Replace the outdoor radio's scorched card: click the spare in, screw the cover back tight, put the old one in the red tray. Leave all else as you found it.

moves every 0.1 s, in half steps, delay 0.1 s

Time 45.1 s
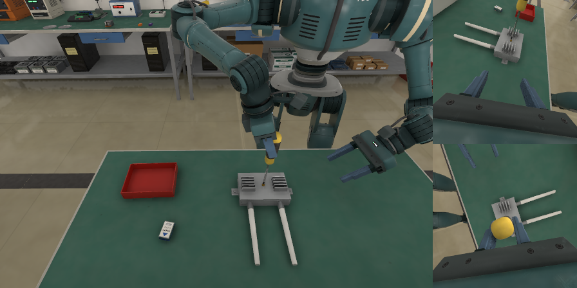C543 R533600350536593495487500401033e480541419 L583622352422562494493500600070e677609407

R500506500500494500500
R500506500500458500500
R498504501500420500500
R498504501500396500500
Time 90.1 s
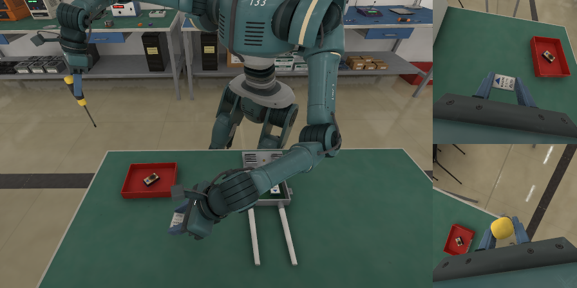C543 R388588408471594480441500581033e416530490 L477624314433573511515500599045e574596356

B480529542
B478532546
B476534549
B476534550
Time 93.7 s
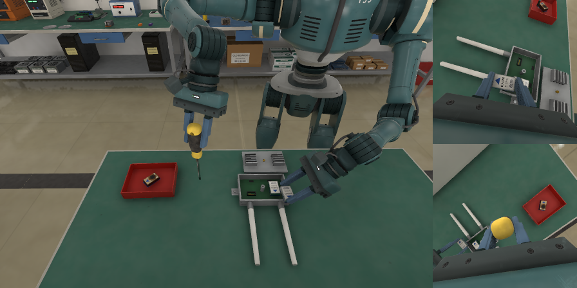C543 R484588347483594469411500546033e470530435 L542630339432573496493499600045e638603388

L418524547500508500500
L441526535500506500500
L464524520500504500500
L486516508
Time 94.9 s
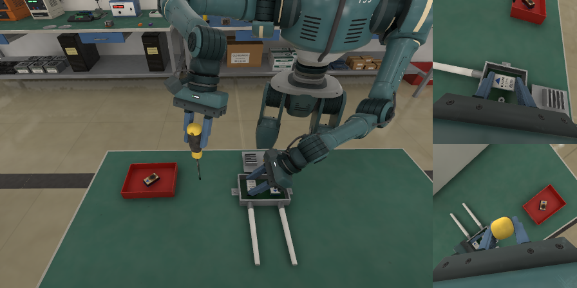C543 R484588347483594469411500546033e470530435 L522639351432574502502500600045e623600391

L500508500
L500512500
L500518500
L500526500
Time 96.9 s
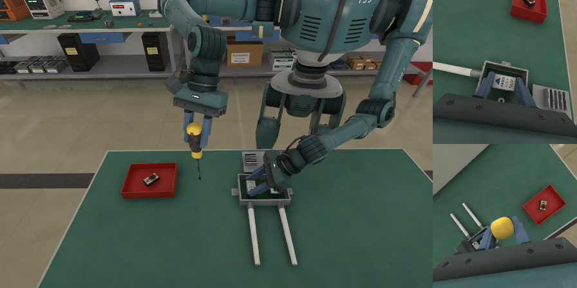C543 R484588347483593469411500546033e470530435 L522640351432573501502500600045e623601391

hold
L500500500498500494500
L500500500497500490500e487494499
L500504500498500492500
L502508499
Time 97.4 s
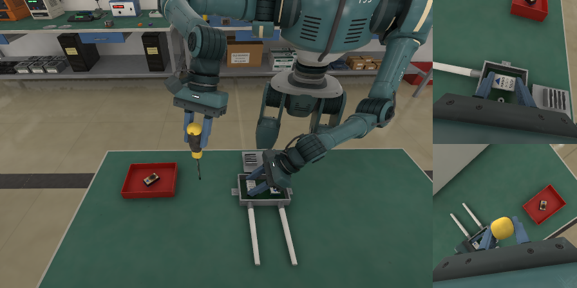C543 R484588347483594469411500546033e470530435 L522640351435576501502501600045e621600391

L500508500
L500508500
L500510500
L500512500
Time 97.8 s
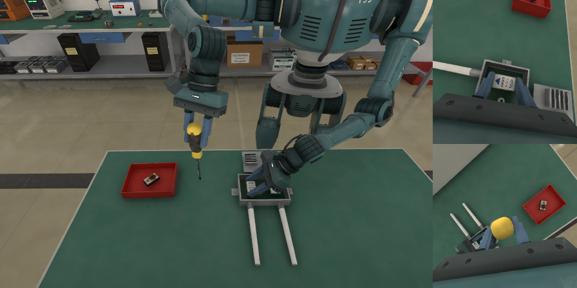C543 R484588347483593469411500546033e470530435 L522641351436577500502501600045e621600391

hold
hold
L500516500501500496500
L500522500500500494500
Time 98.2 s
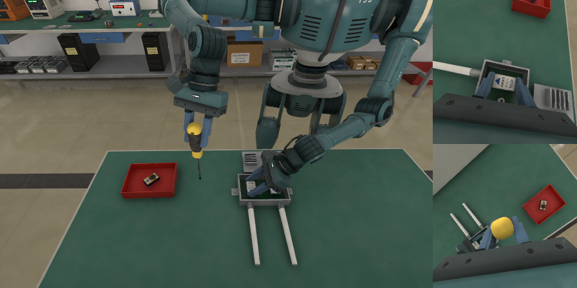C543 R484588347483593469411500546033e470530435 L522641351436577501502501600045e621599391

L499526498
L499530498501500496500
L498534499
L498538499499500496500
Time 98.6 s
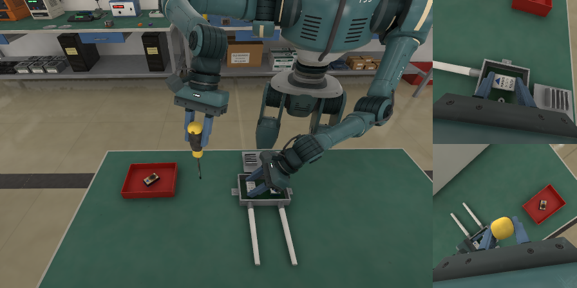C543 R484588347483593468411500546033e470530435 L522641351437578501502500600045e620599390

hold
hold
L499524498499500498500
L501510498500500500500
L500502500
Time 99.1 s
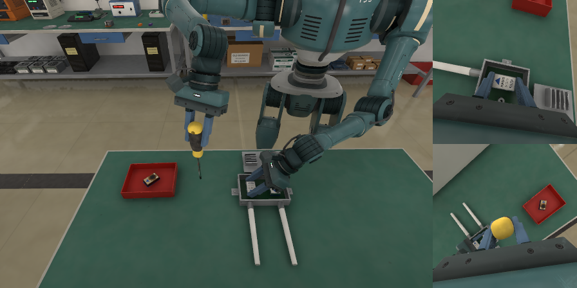C543 R484588347483593469411500546033e470530435 L522641351437578501502500600045e621599390

L500496500
L499494498
hold
hold
L499494498500500500515
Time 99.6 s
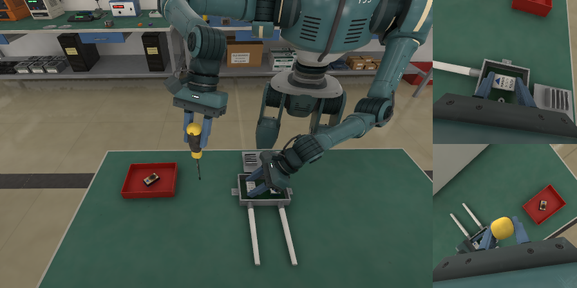C543 R484588347483594469411500546033e470530435 L522641351437578501502500600045e621599390

hold
hold
hold
L501496502
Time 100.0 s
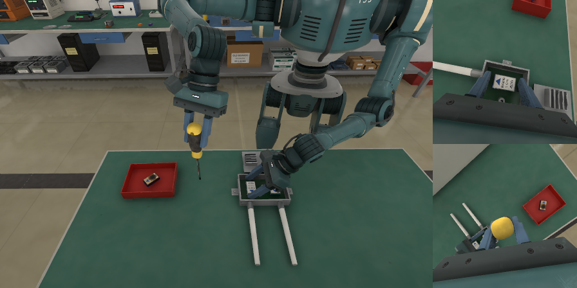C543 R484588347483593469411500546033e470530435 L522640350437578501502500600060e621599390

L501486502
L508476508500500500510
L520470519501500502500
L537474538501500504500e545534519
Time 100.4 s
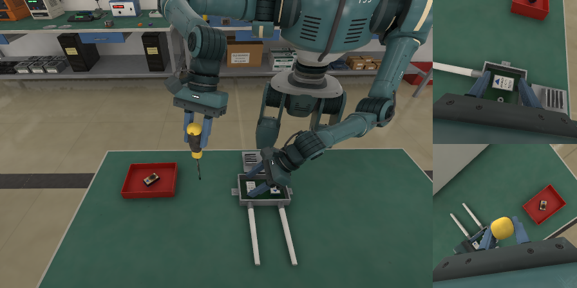C543 R484588347483594469411500546033e470530435 L523636352437578501502500600069e624600390

L554482556500500506500e563548535
L567488571500500506500
L570494576502500506500
L570496576502500508500
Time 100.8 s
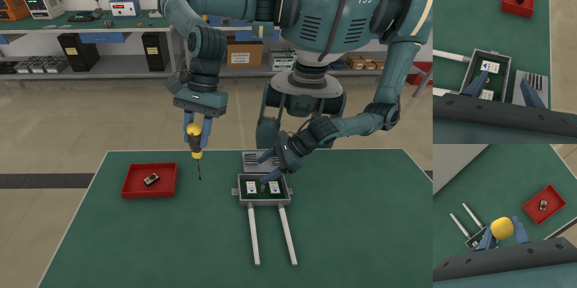C543 R484588347483594469411500546033e470530435 L536632365434575501502501600070e640610399

L567496573502500508500
L559496563502502506500e565522549
L542498547501502504500
L524500527
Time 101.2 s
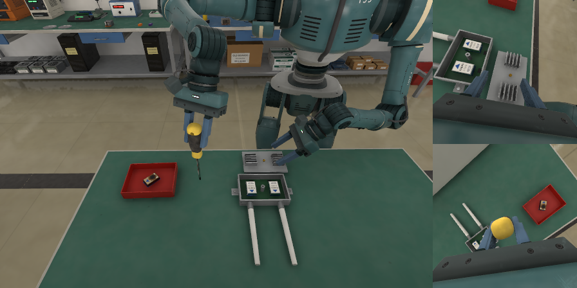C543 R484588347483594469411500546033e470530435 L548631378430571501502500600070e652615407

hold
hold
L500502500
hold
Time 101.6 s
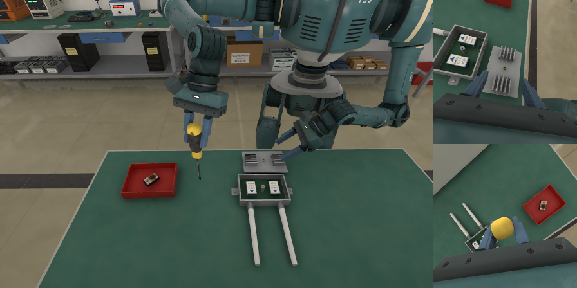C543 R484588347483594469411500546033e470530435 L551632381430571502502500600070e656616409

L498506501
L496514499
L492522500
L488532501
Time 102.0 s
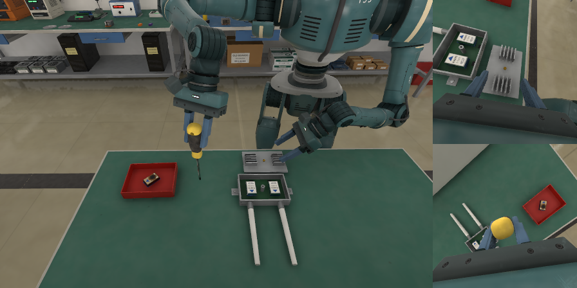C543 R484588347483594469411500546033e470530435 L550634381430571502502500600070e655616410

L488536501
L492532500
L498524499
L500516500
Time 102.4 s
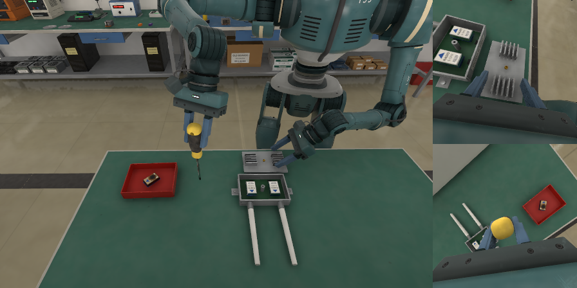C543 R484588347483594469411500546033e470530435 L548641381430571502502500600070e655616411

L500508500
hold
hold
L500500500500500500460
L500500500500500500460
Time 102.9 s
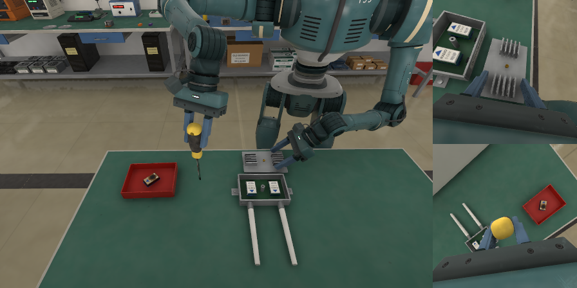C543 R484588347483594469411500546033e470530435 L548642381430571502502500600070e655616411

L500500500500500500460
L500498500500500500460
L500498500500500500460
L500498500500500500490
